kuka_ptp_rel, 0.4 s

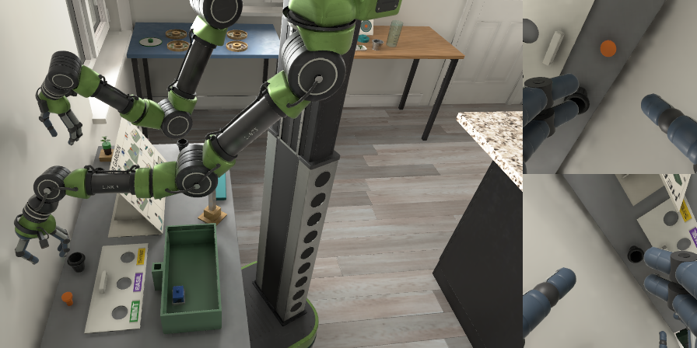R joints 4 18 116 -30 -103 -146, 551 -304 1201, 1 0 -100, -61 79 0, 53, tips 0 -36 145, 12 34 147, -12 34 147. L joints -26 36 55 -20 -55 -147, 688 -37 1019, 0 0 -100, 100 1 0, 48, tips 0 33 145, 12 -32 147, -12 -32 147. Torso joints 816. Base. Camera 613 828 1916, -44 -63 -64, -85 53 6

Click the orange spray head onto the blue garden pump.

R: PTP_REL {A1 -0.02, A2 -0.25, A3 -0.14, A4 0.03, A5 0.32, A6 0.20}
R: GRIP(53.6)
L: PTP_REL {A1 -0.01, A2 0.17, A3 -0.65, A4 -0.12, A5 0.43, A6 0.21}
L: GRIP(48.5)
SET_torso({t1 -21.3})
